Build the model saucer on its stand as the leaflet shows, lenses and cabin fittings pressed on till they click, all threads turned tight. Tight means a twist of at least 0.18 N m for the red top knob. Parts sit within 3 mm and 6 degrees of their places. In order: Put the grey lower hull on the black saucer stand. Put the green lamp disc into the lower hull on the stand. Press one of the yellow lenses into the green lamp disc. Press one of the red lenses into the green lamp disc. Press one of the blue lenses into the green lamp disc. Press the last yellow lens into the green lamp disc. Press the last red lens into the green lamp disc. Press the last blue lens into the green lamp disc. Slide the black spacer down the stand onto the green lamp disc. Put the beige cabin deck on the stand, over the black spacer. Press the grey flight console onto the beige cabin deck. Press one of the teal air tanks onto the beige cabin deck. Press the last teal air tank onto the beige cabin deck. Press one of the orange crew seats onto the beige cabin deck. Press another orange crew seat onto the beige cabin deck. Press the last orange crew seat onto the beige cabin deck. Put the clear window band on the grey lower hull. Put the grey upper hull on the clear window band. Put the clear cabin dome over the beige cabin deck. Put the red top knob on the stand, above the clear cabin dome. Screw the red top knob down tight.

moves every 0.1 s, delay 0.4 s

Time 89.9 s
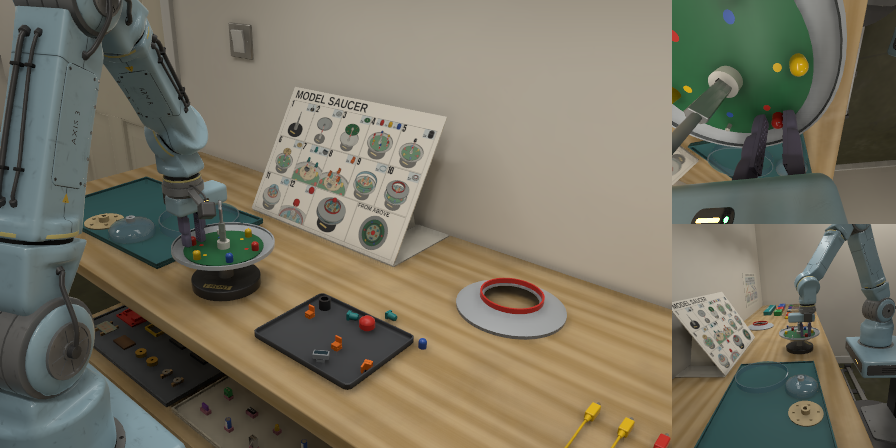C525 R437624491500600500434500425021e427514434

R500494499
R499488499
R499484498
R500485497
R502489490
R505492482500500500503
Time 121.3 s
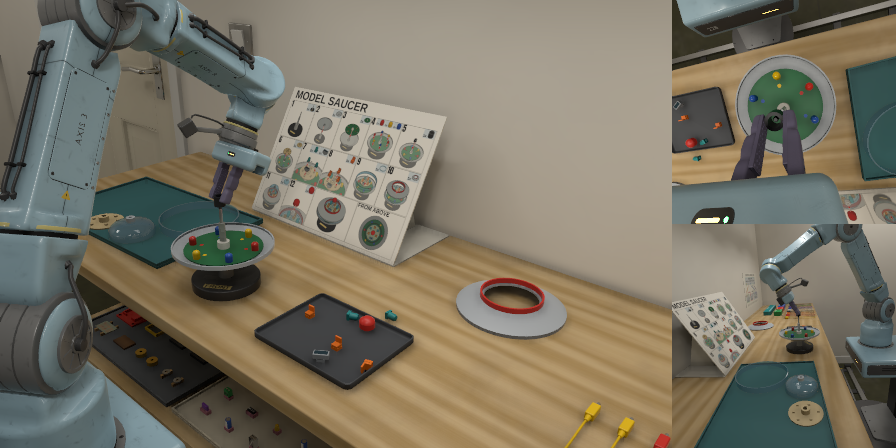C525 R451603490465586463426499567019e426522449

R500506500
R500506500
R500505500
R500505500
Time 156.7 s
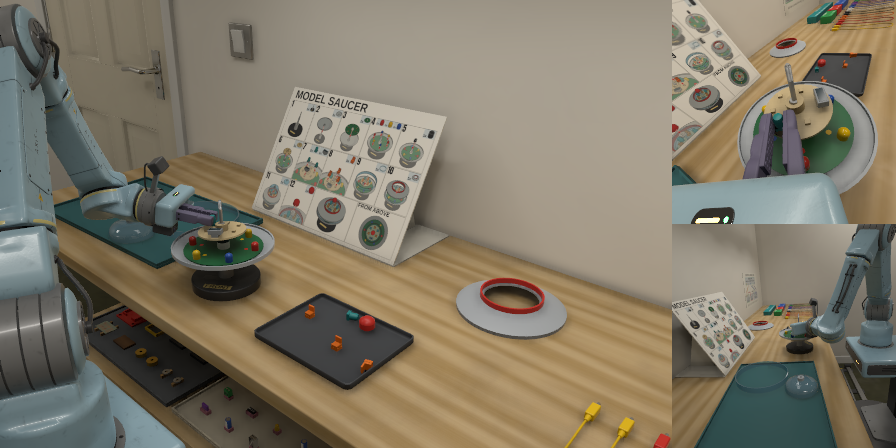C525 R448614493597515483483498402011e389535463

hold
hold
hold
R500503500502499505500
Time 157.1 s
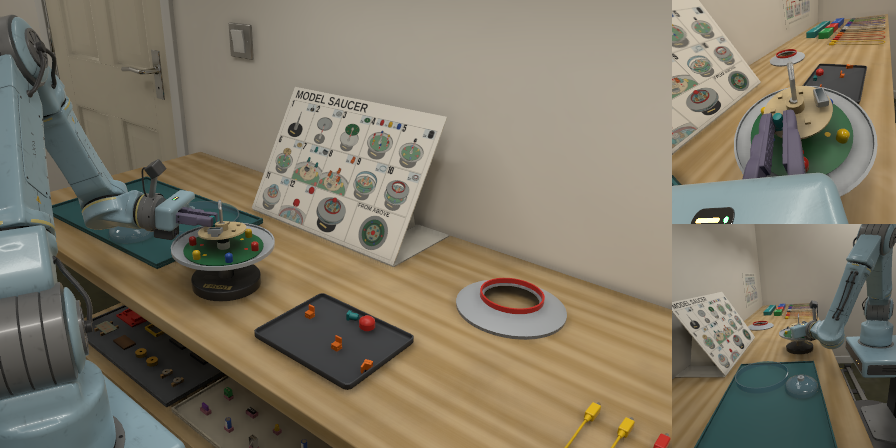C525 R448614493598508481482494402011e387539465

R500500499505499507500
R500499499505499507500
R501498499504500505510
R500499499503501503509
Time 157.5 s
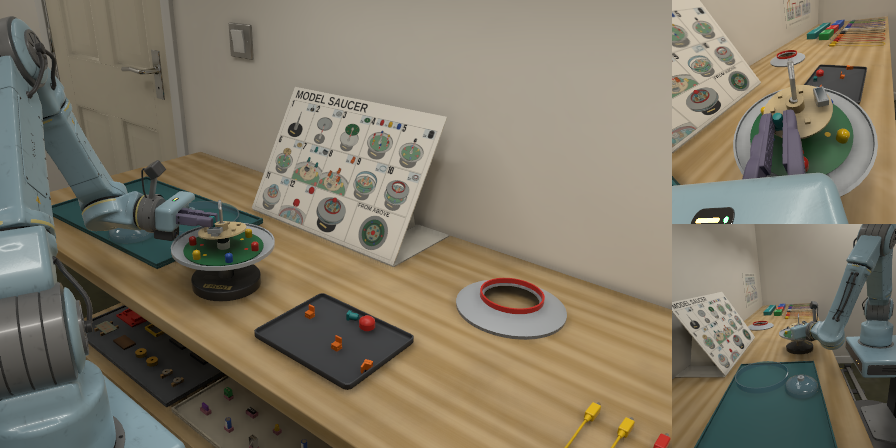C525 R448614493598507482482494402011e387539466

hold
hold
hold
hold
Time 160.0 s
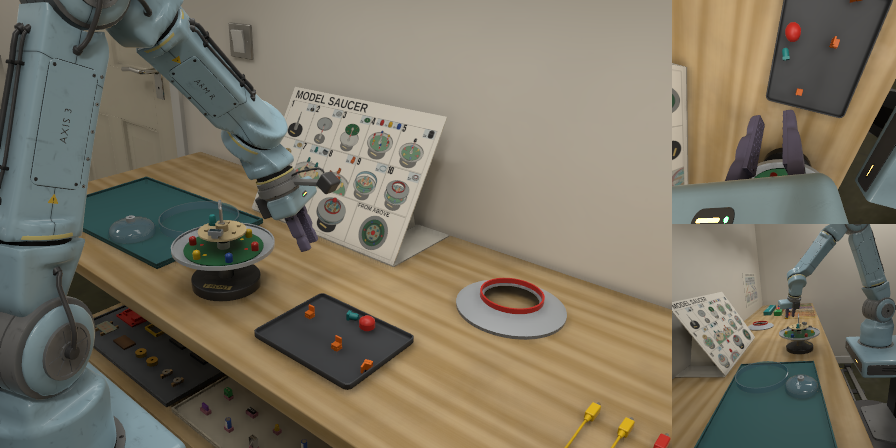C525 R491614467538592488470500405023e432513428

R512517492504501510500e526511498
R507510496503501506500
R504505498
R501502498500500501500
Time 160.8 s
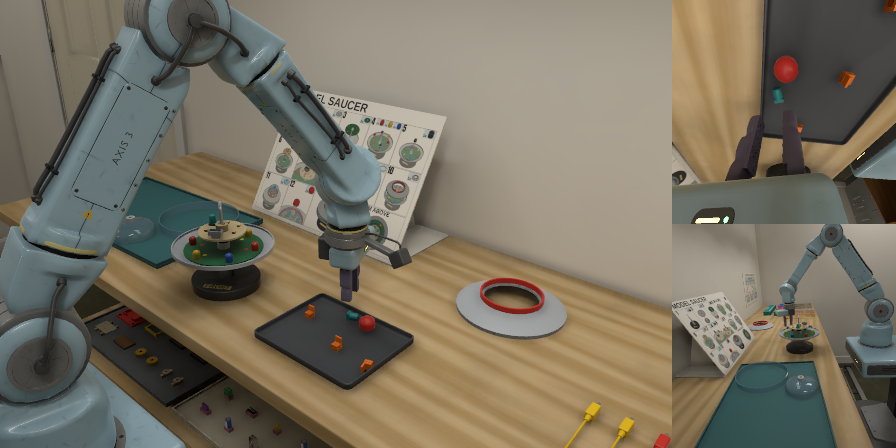C525 R507632458500600500465500406023e459522427

R500506500
R500512500
R500517501
R500517501
R500513501
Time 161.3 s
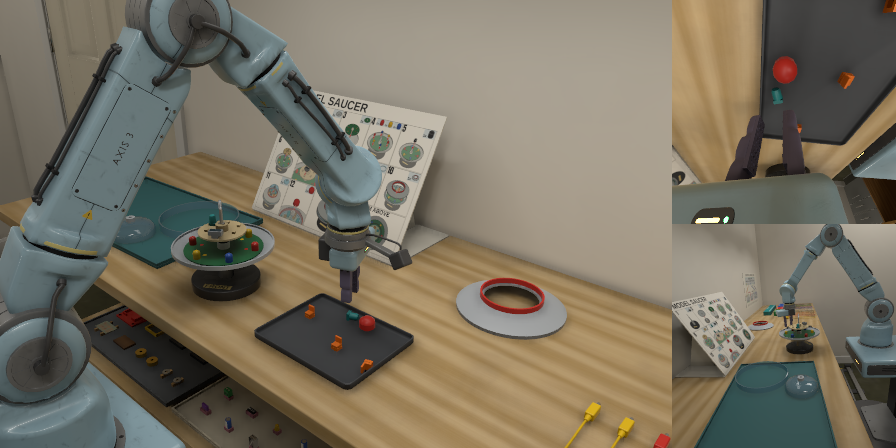C525 R507632457500600500466500406023e459522427

R500507501
R500503501
hold
hold
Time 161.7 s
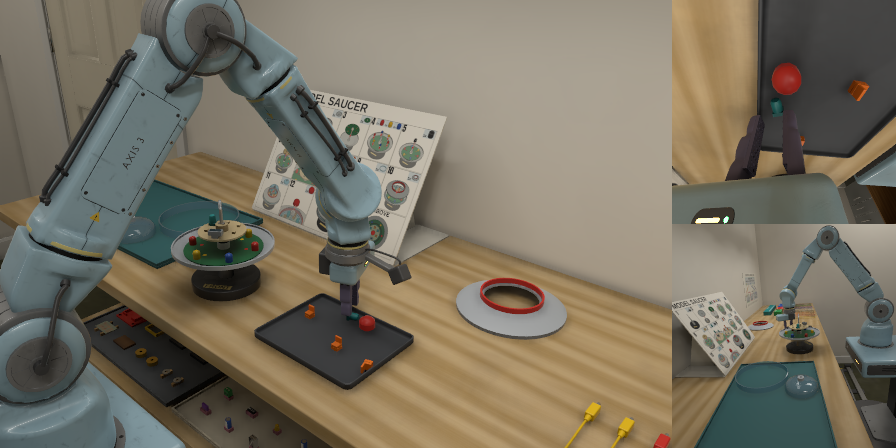C525 R507638458500600500465500406023e462525429

R500500500500501500477
hold
R500500500500500500500
hold
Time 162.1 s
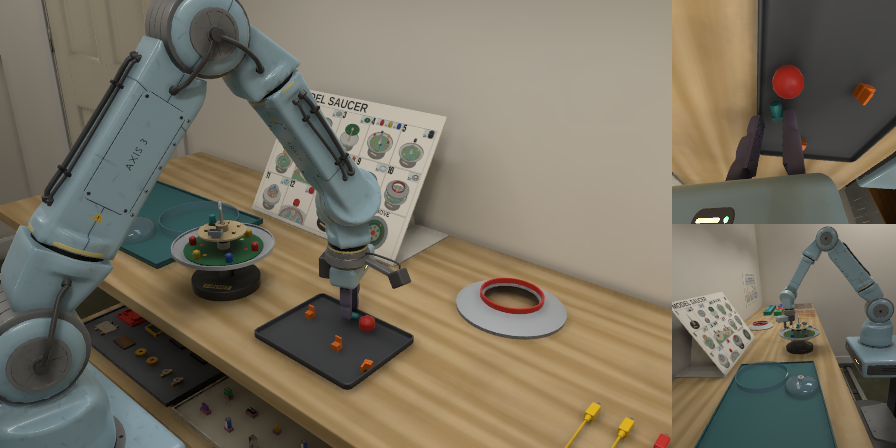C525 R507640458500600500466500406023e463526430

hold
hold
hold
hold
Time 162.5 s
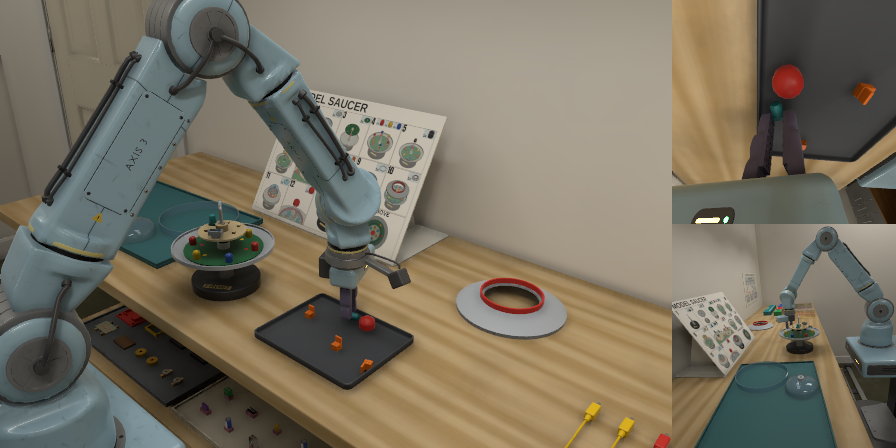C525 R507640458500600500465500406012e463526430

R500495500
R500489500
R500486501500501500500
R499487503500502500500
R497492508500506500500
R494496512500509500500
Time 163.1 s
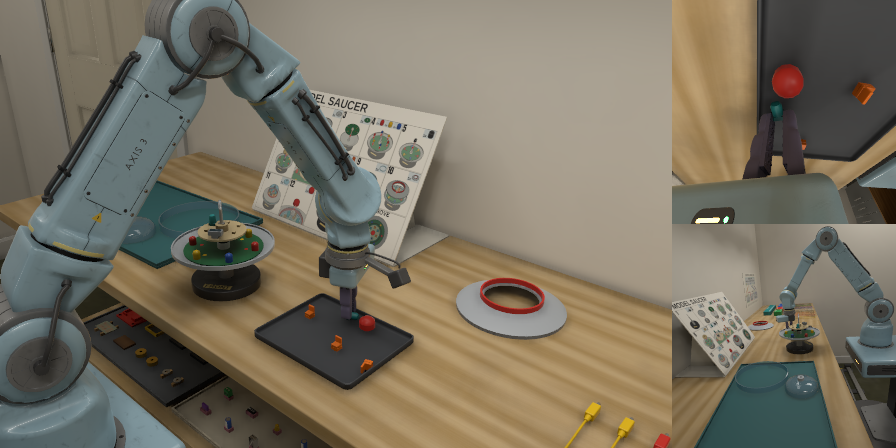C525 R507640458500600500465500406011e463525430

R492497517500513500500
R490497521500516500500
R489498524500517500500
R490500524500517500500
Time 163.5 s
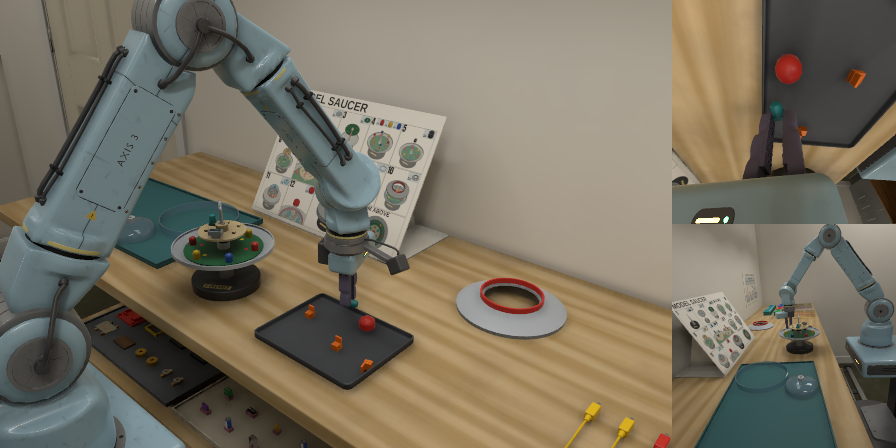C525 R507635459500600500462500407011e460523429

R490502523500518500500
R489504523500518500500
R489506523500517500500
R490508523500517500500
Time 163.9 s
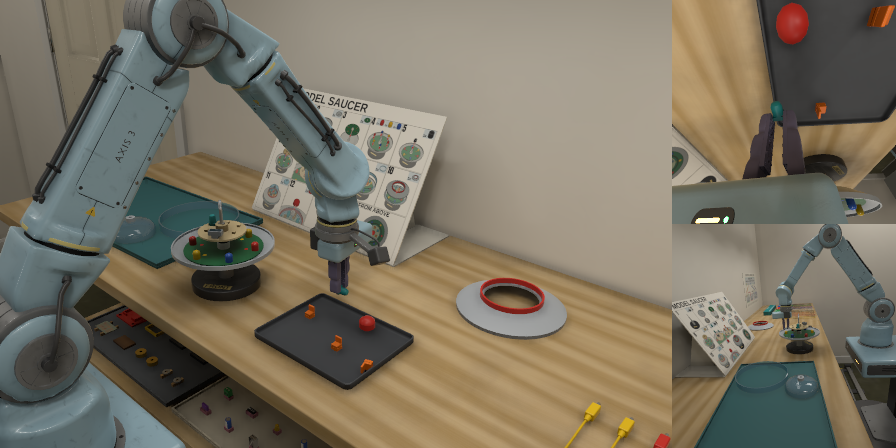C525 R502633468500600500442500419011e456524434

R491509521500516500500
R492508517500514500500
R494506512500510500500e493506514
R496504508500507500500
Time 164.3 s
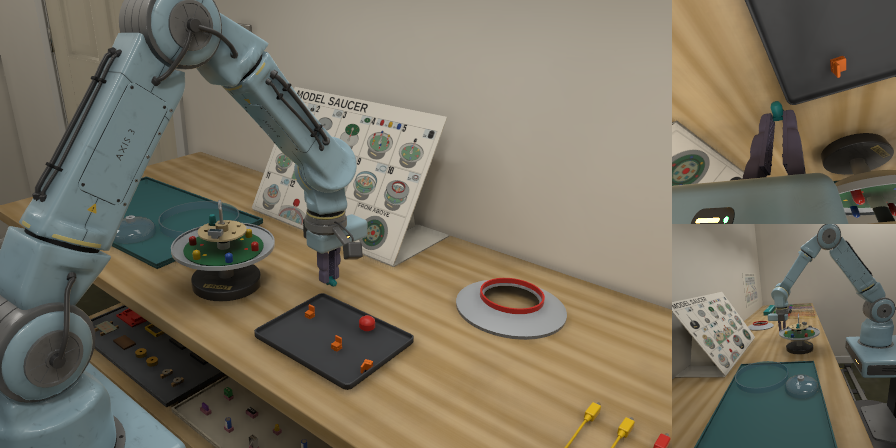C525 R498635478500600500422500437011e453526442

R498502505
R499501502500502500500
R500501501
hold
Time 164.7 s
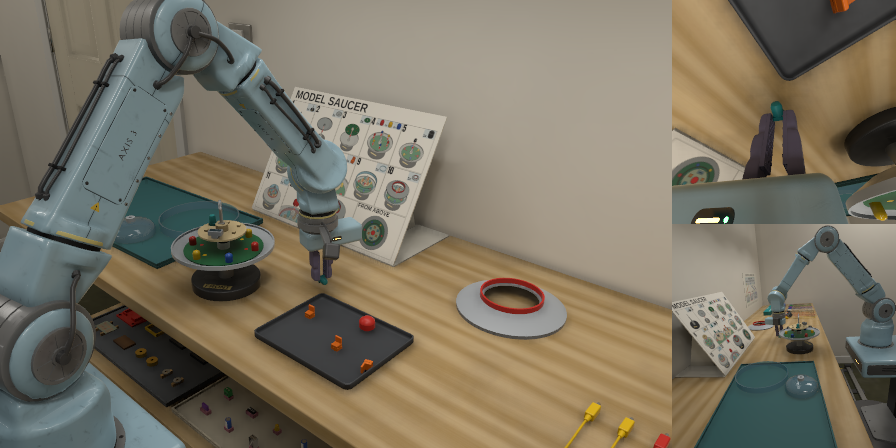C525 R494638486500600500411500455011e450529449

hold
hold
hold
R499503500
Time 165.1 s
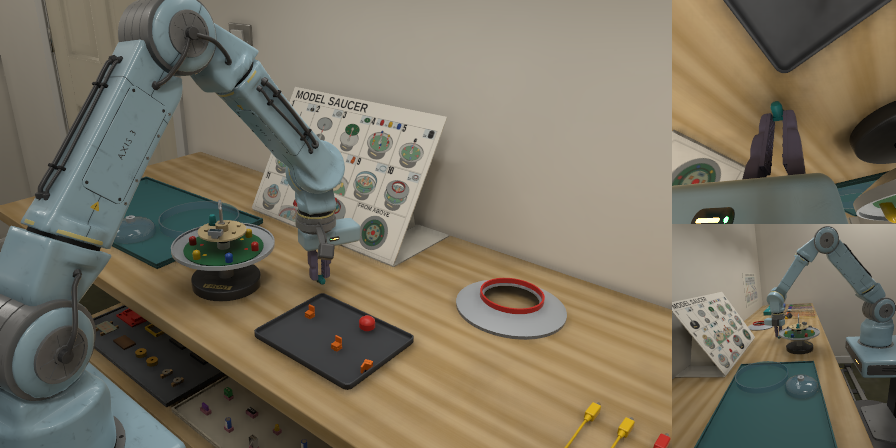C525 R494639487500600500409500458011e449530450

R499506500
R500506500
R500504500
R500502500
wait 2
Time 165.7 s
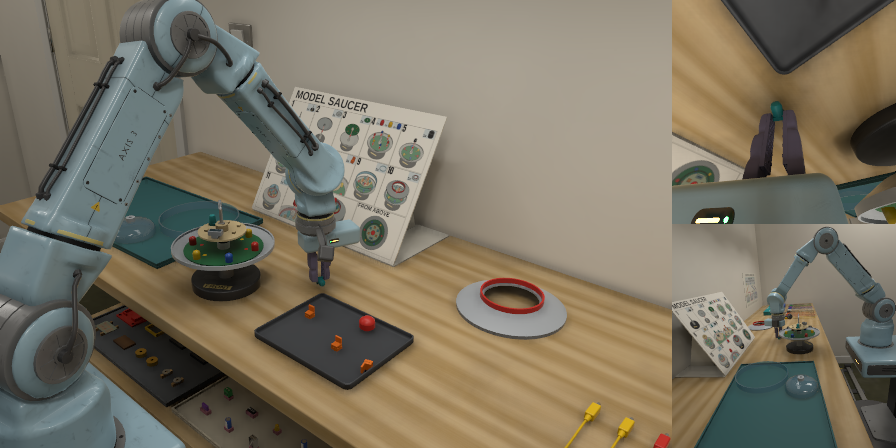C525 R493640487500600500409500458011e450530451

R500500500500500500510
R500500500500500500509
hold
hold
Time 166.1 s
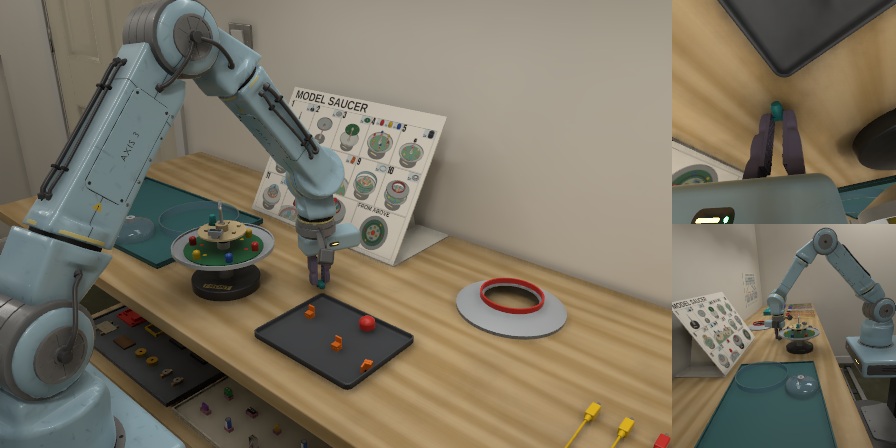C525 R493641487500600500409500458011e450531451

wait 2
R499493500
R499487499500500500503
R499484499501500500503
R500487499503500501500
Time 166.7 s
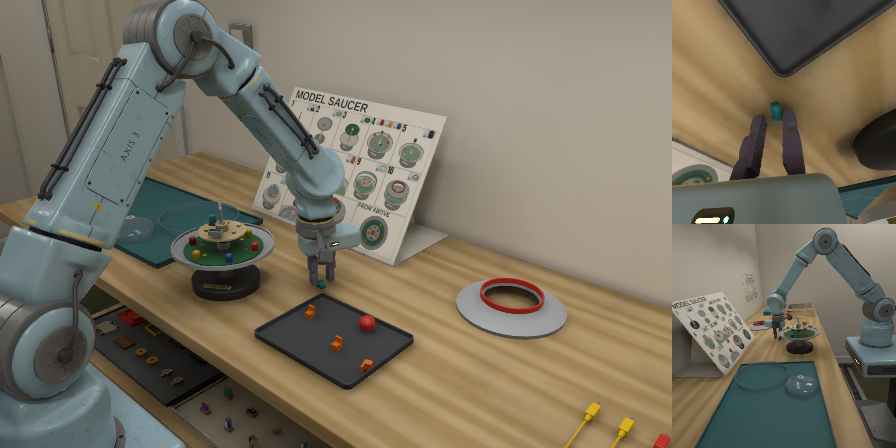C525 R493641487500600500409500458020e450531451

R501492498506500503500
R502498496510500505500
R503502495514500506500
R503501493517501507500
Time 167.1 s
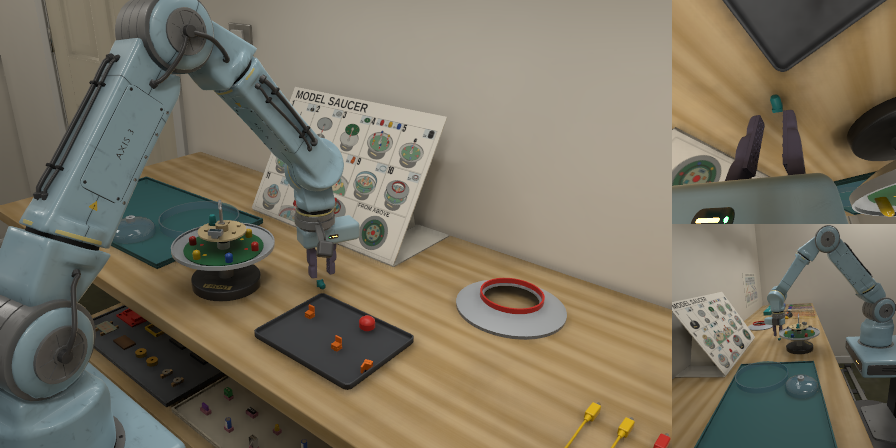C525 R493637487500600500409500458023e449528449

R502501493517500508500
R502502493517500509500
R502502494517500508500
R503500494516500507500
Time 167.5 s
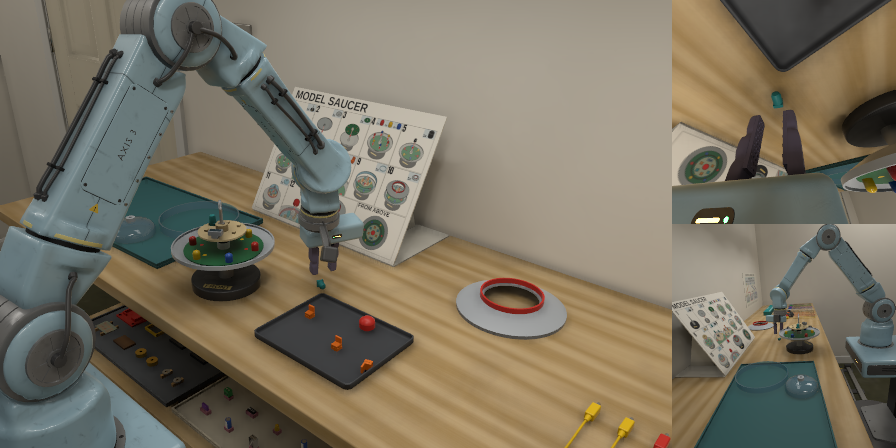C525 R494635486495599511409500458023e454526441

R502500495513500506500
R502500496509500504500
R501500498505500502500
R500500499503501502500
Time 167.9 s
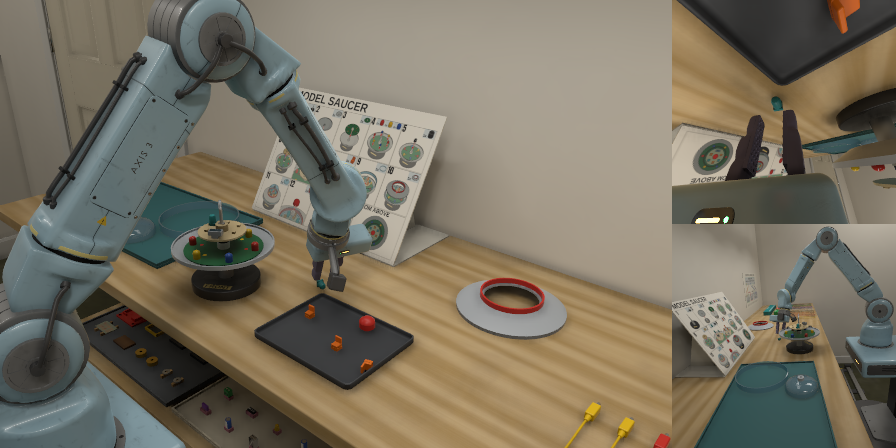C525 R495636483482591538409500458023e466526427

hold
R500500500500500500500
hold
hold
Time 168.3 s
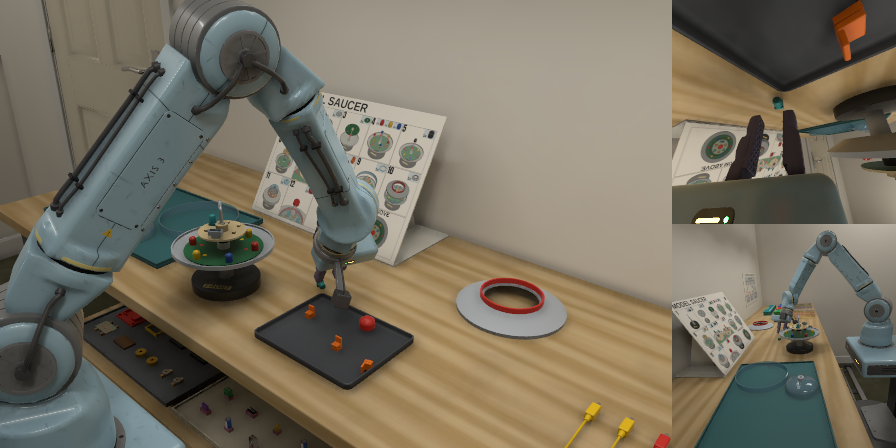C525 R496635481477583550409500458023e473528419

hold
R500500500499500499500
R500500501497500499500
R499499502493500497500
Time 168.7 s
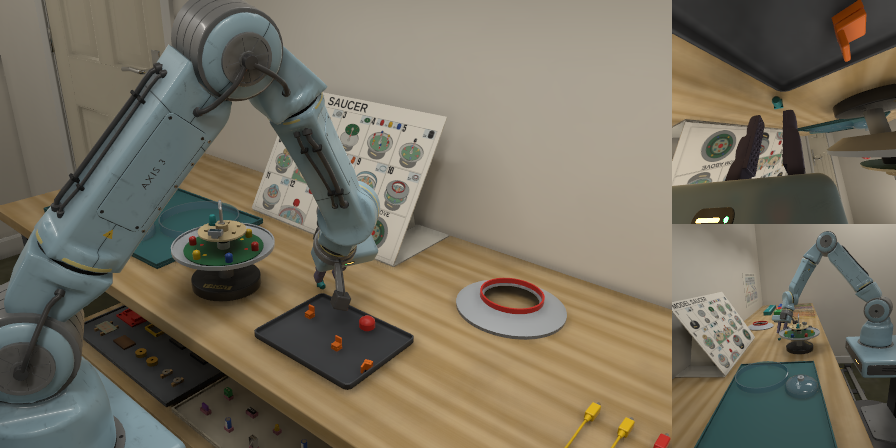C525 R495635481476583551409500459023e473528418

R499499503490500495500
R498498503489500495500
R499498502490500495500
R500499502492500496500
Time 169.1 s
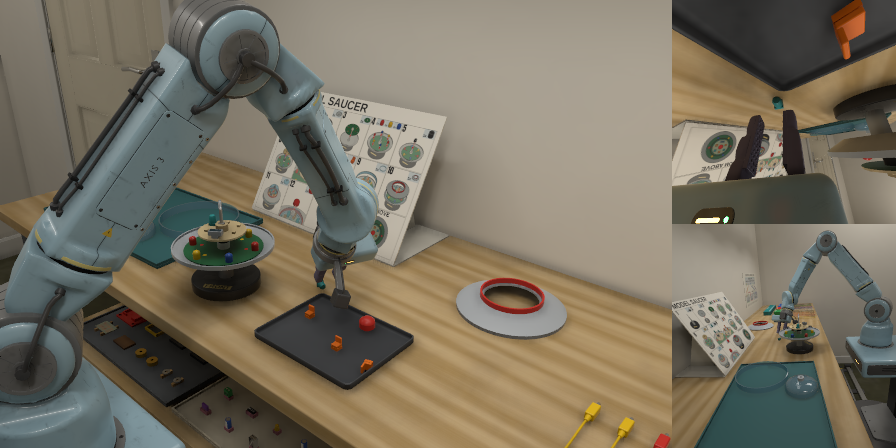C525 R496635481478584549409500459023e473528419

R500500501495500498500
R500500500497500499500
R499499500498500499500
hold
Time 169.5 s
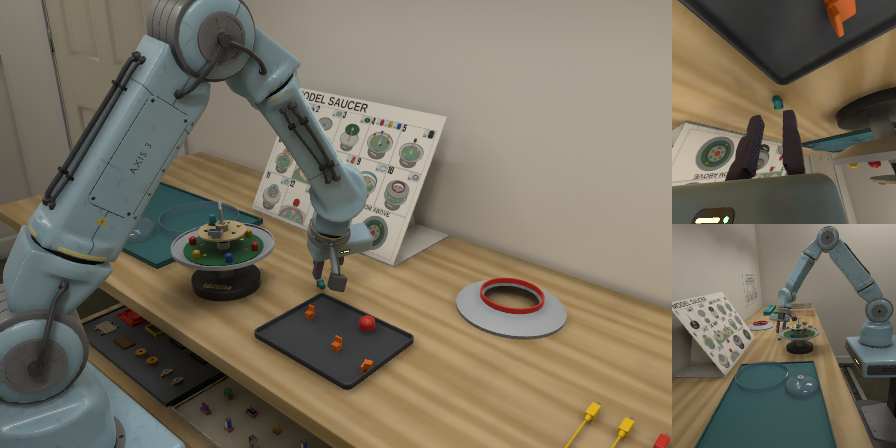C525 R495635482484592535409500459023e465525427

hold
hold
hold
hold
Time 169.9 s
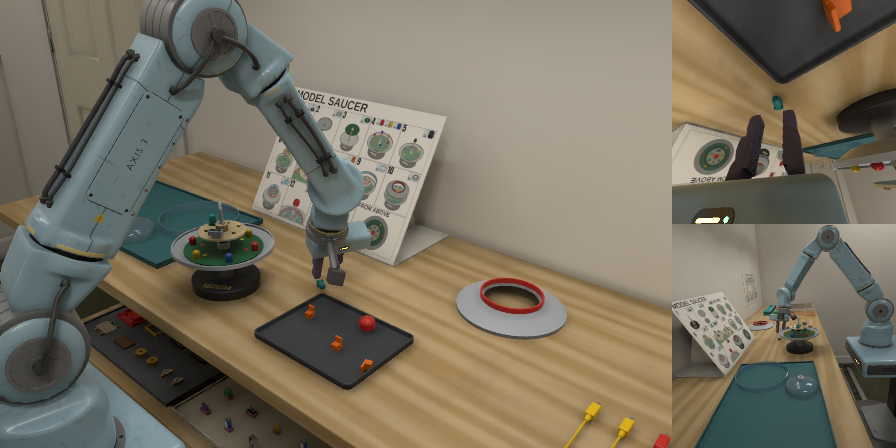C525 R495635483486594531409500458023e462525430

R500506502500501500500
R500512503
R499516505500501500500
R498516505
R499512504500501500500
R501507502e502504506
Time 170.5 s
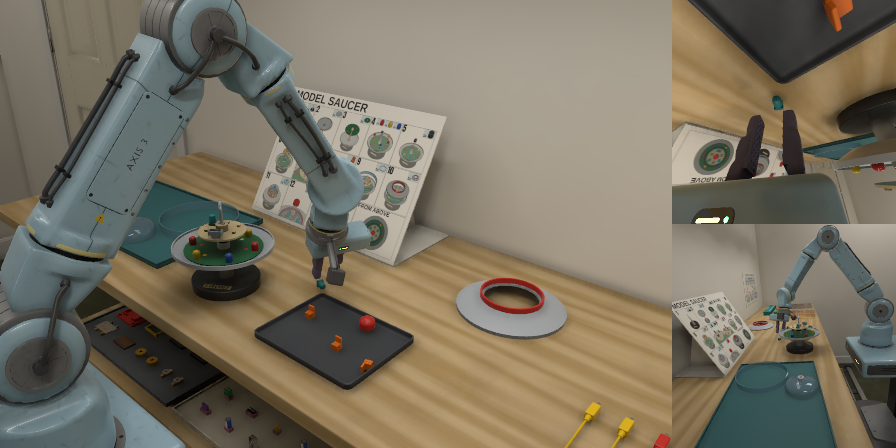C525 R495635483486594531409500459023e463525430

hold
R500501501
hold
R500500500500500500477
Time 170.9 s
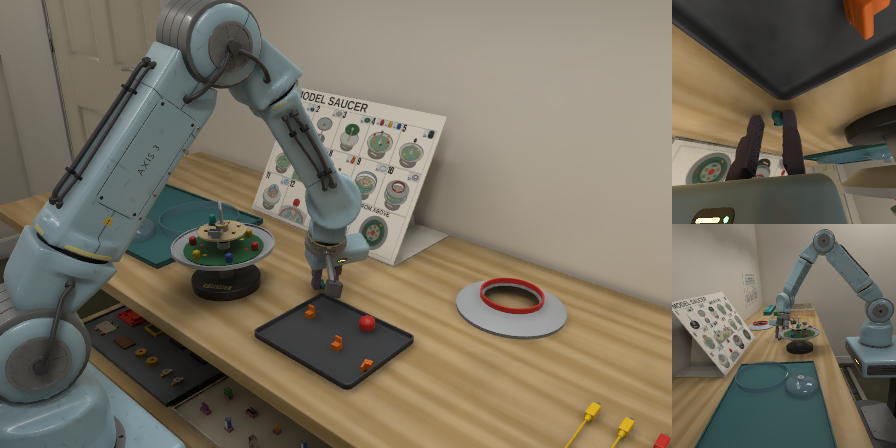C525 R494642485486594531408500460023e466529433

hold
hold
hold
hold
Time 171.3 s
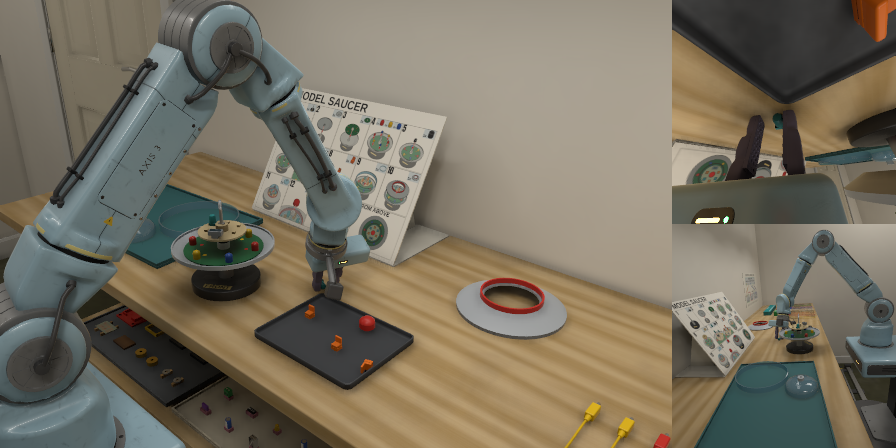C525 R495643485486594532408500460023e466529434

hold
hold
hold
R500493500
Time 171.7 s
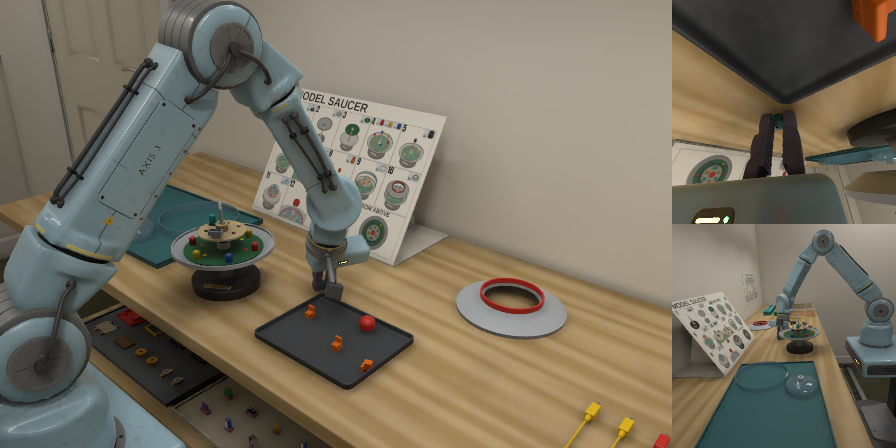C525 R495643485486594532408500461011e466529434

R500487500
R499485500499501500500
R499488501497503500500
R499490500494508499500
R498490500491513498500
R496489500487518497500
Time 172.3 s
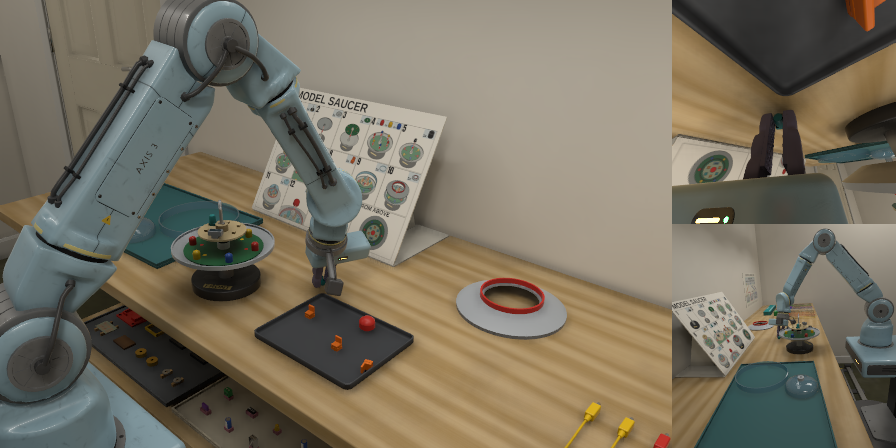C525 R495641485486594532408500461011e464528433

R494487500484521497500
R492485500482524498500
R490485500480526499500
R488486500480526502500
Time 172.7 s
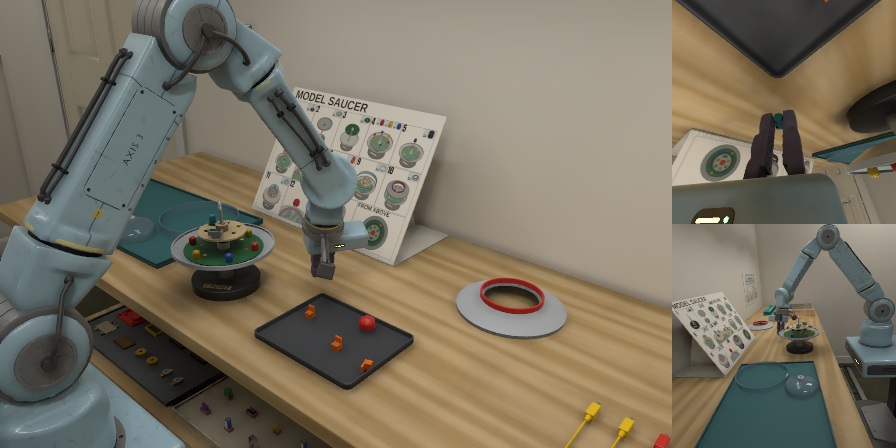C525 R494635485490596527405499469011e457525436

R486487501480526504500
R486487501480526506500e487514525
R484487502481526507500
R483487502482526510500
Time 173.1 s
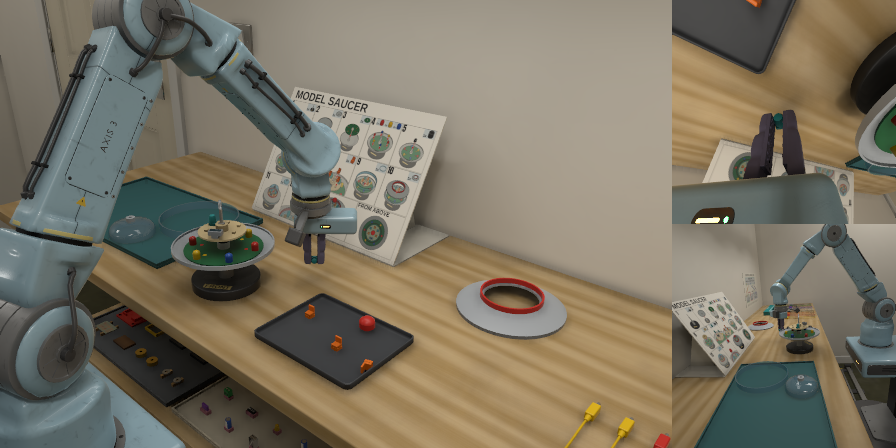C525 R491630485498600505400498501011e442524447

R482488502483526512500
R482488504485526513500
R480488505486526514500
R480489505487526516500
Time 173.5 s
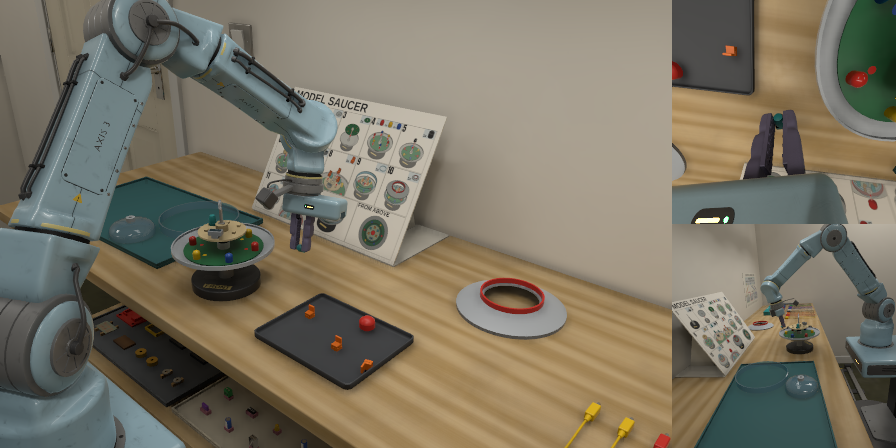C525 R484623485487596476410499544011e436529456

R480489506489527518500
R480489507491527519500
R480489508493527519500
R481492509495526520500e511504499
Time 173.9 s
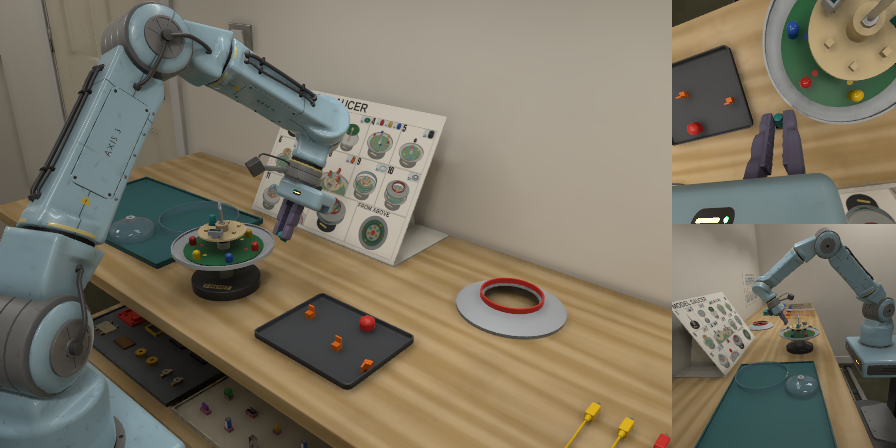C525 R476617487459584465434499575011e440535462

R482495509497526520500
R484499509499525519500
R486500508500522517500
R491501506500517513500
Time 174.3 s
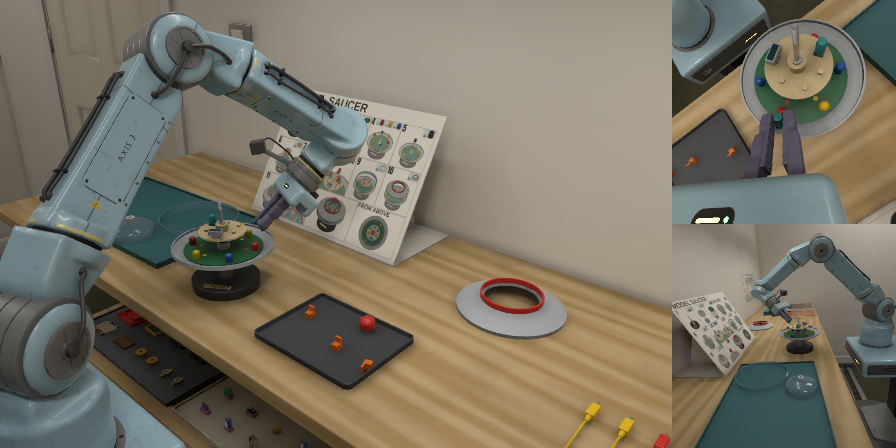C525 R468612489428565477469499595011e446538462

R495501504500512509500
R497500502500507505500
R498500501500503503500
hold
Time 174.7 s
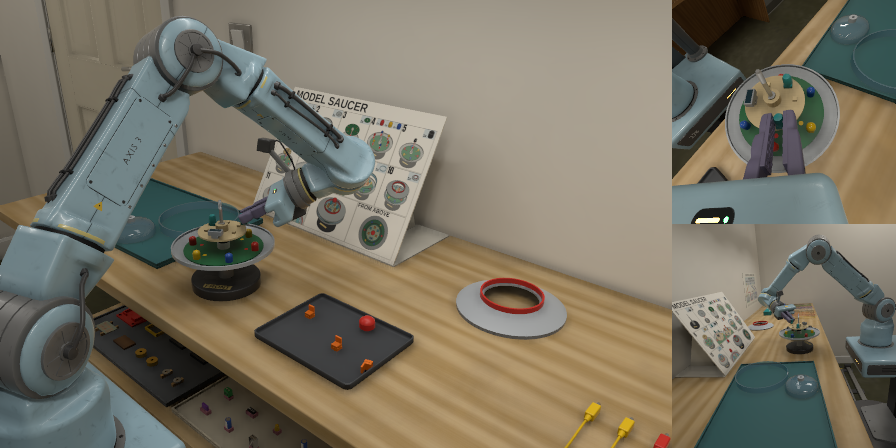C525 R461611493410542505505499600011e449539462

R500501500500501500500
hold
hold
hold
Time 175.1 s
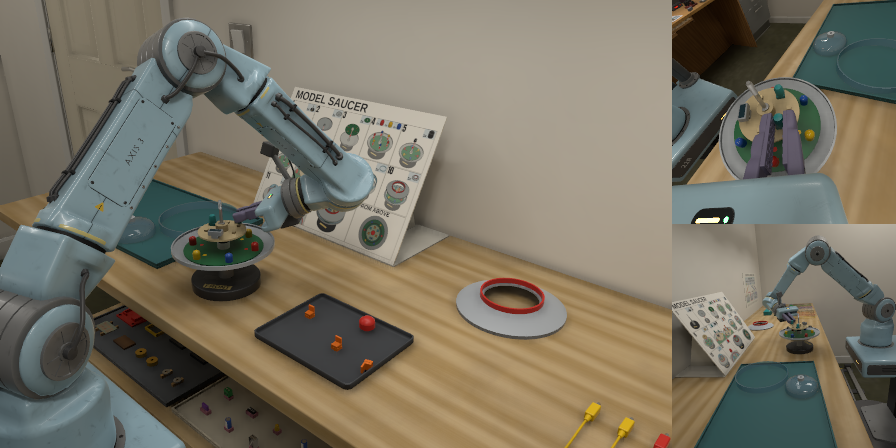C525 R459611494407534516517500599011e450540462

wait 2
R500501500
R500502500
R500503499
R500504499
R500504500500500499500
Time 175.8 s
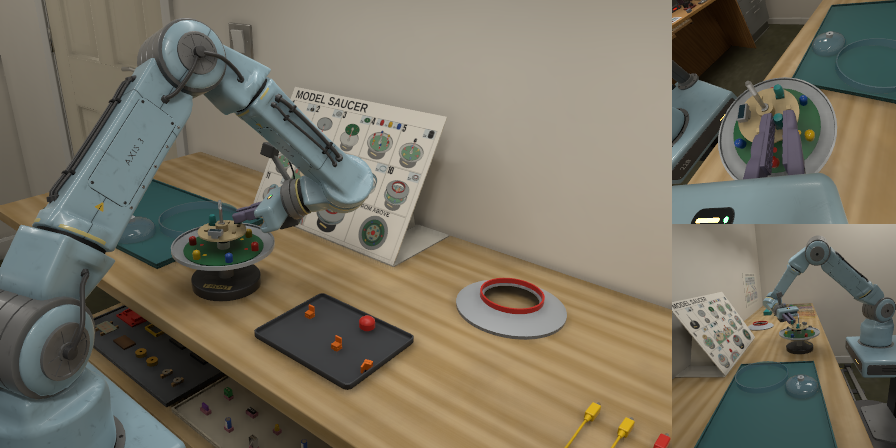C525 R459611494407534517518500598011e450540462

R500504501
hold
hold
R500503500498500504500
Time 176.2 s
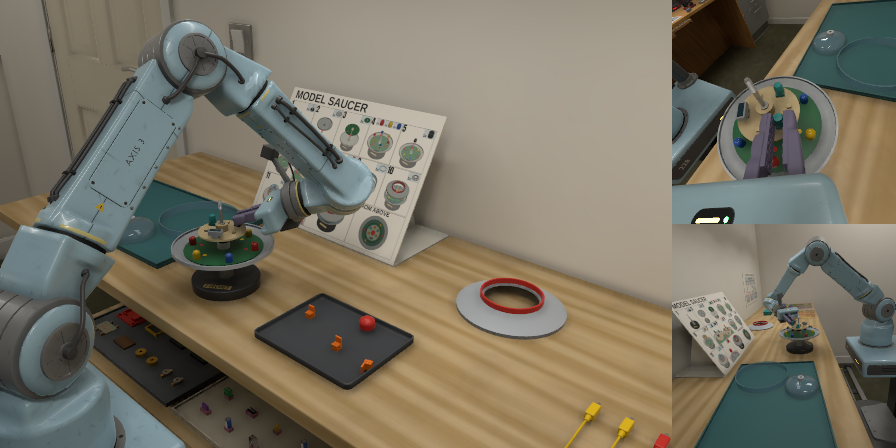C525 R459613494407534517518500598011e450540462

R501504500496500508500
R501505500497500507500
R500507500498500503500
R500508500
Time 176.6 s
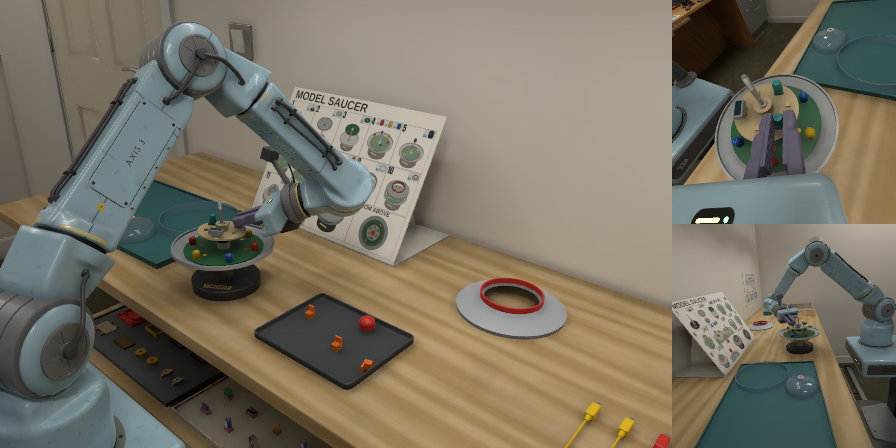C525 R459613494408534516517500598011e450541463

R500508500
hold
R500508500
R500508500500499498500
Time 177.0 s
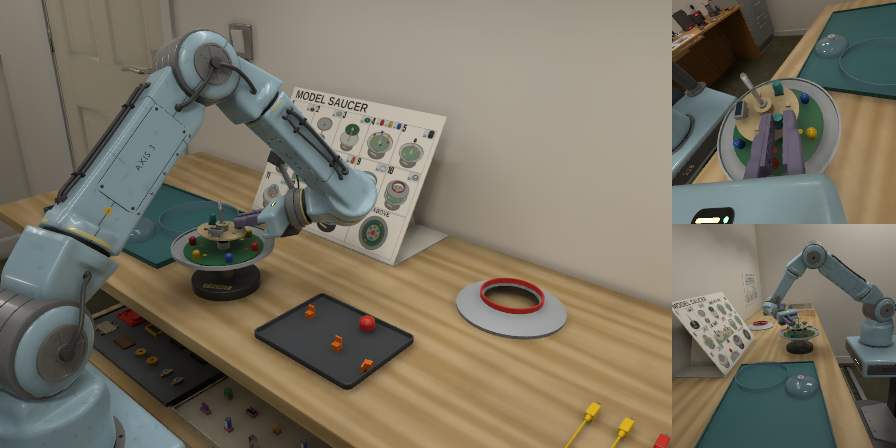C525 R459614494405526515518506598011e455543462

hold
hold
R499504500502499495500
R499500500503499492500
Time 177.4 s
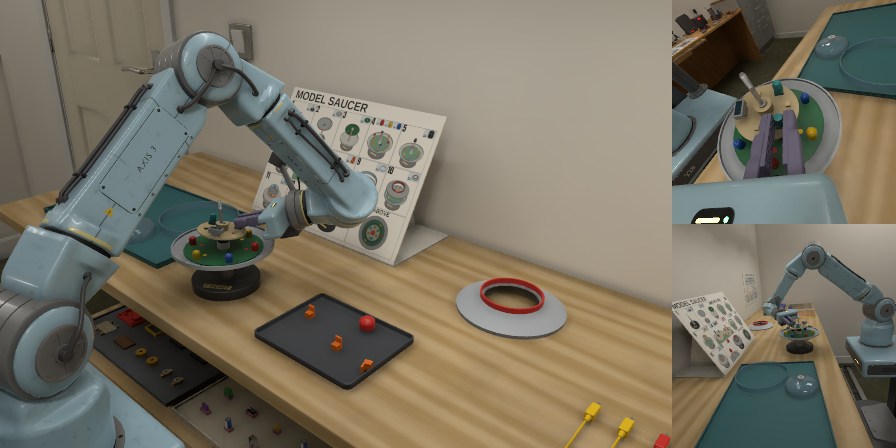C525 R459614494404525515517506598011e456544462

R499499500504500491500
R499499500503500493510
R499499500502500496506
hold
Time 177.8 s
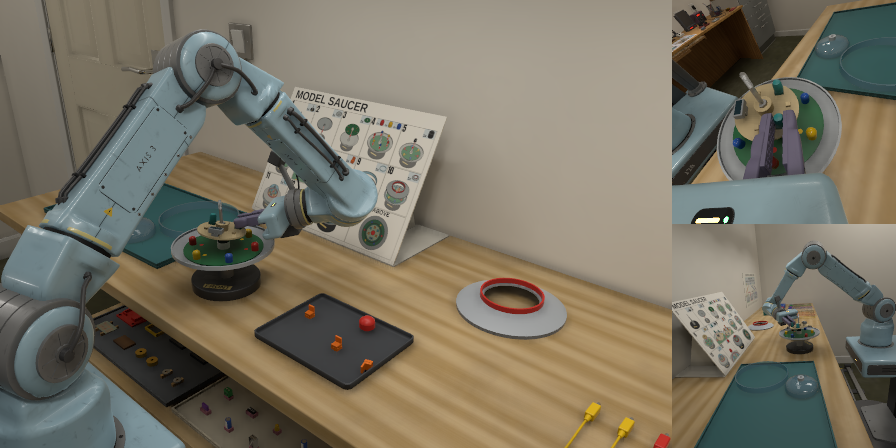C525 R459614494405526515517505598011e455543462

hold
hold
hold
R500494501
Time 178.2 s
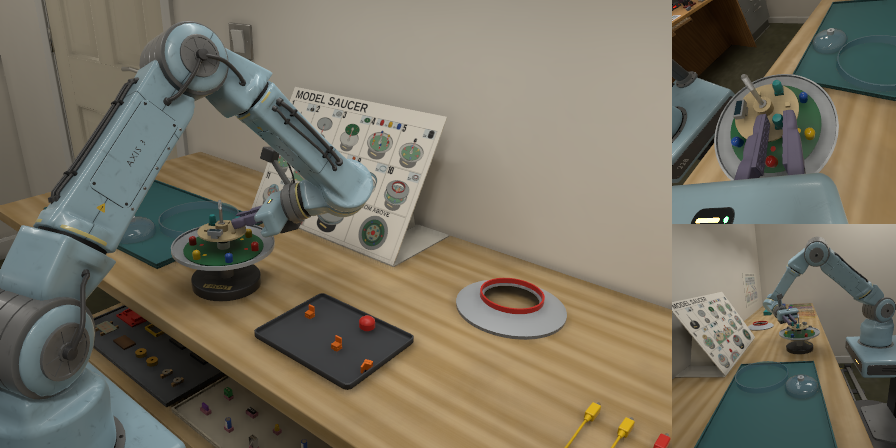C525 R459613494407534516517500599017e451541462

R500488501e496495497
R501485499
R502487498499500498500
R506494495498502494500
R510502491497505490505
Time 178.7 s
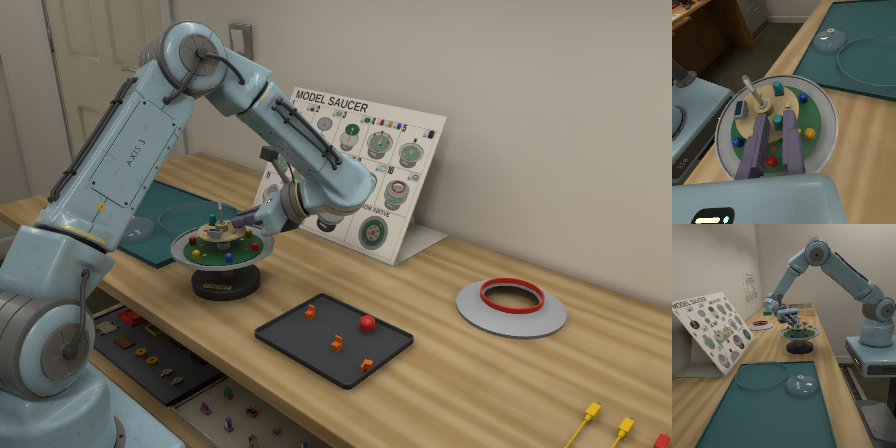C525 R459612494407534516517499599017e450540462

R517509485496508484500
R523513479494511477500
R527517475492512474500e470500511
R529521473490513473500e470506517
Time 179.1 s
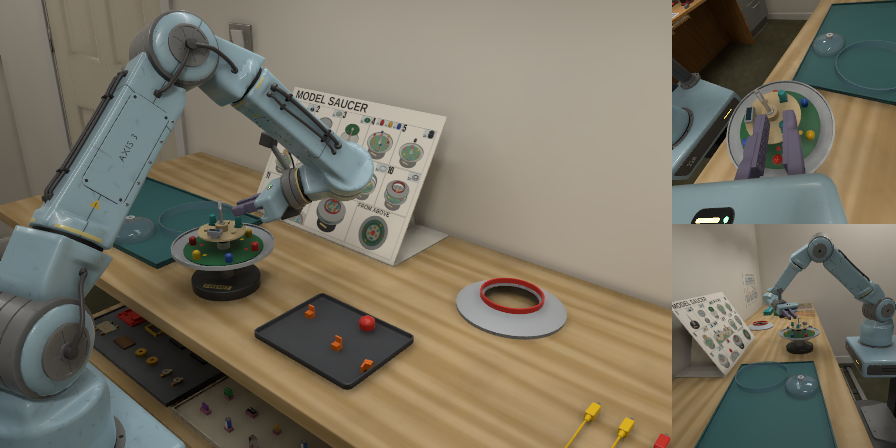C525 R460607494408537516517500598017e448537460

R529524473488513473500e471513522
R529524473487513473500e471520526
R529525473486513473500e472529531
R529525473484513474500
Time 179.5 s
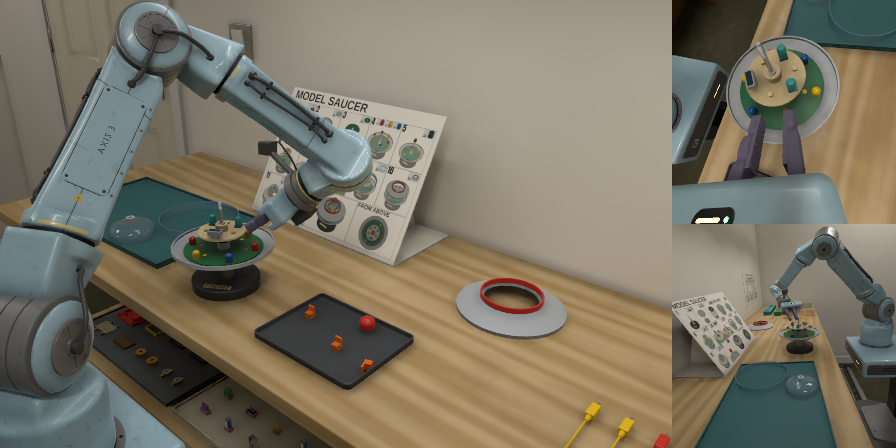C525 R469613485428565524533500595022e438535462

R525524475484513477500
R521522479486511481500
R515517485489508486500
R510512490492505490500
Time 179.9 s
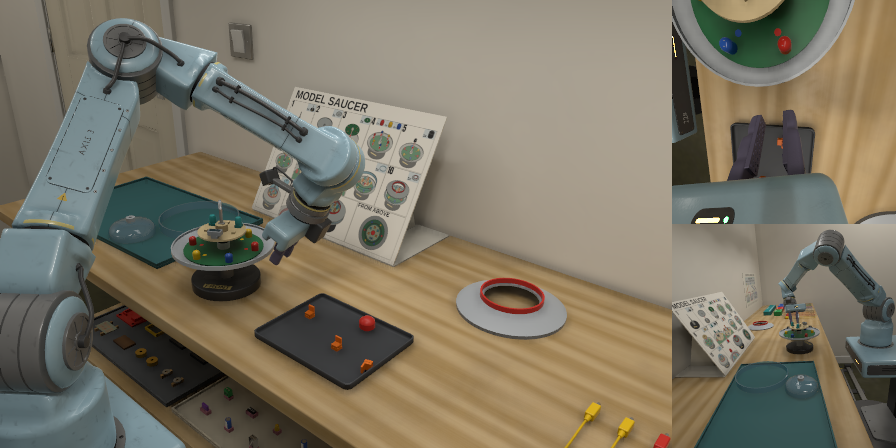C525 R480621475459589522548500588022e427543473

R505507494496503494500
R503504497498502497500
hold
hold
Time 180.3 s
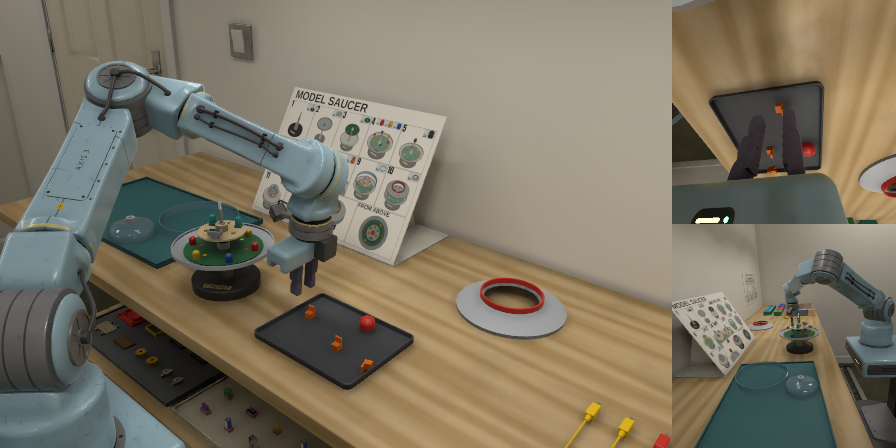C525 R491632464494600505564500577022e419559485

hold
hold
hold
R500506499
